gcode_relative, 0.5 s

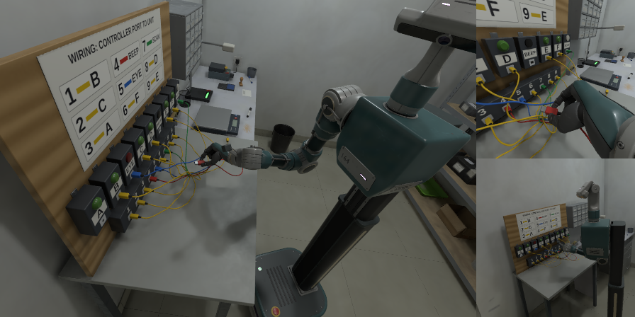R 453 -320 947, 65 -16 -74, -1 -98 20, 3, tips 15 34 124, 16 59 125, 7 45 63, -10 42 56, -22 42 51. Base. Camera 610 337 1562, -32 -69 -65, -94 30 15

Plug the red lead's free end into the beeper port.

G91 G1 X48.4 Y-84.3 Z47.4 A8.3 B3.4 C-15.5 S0.0
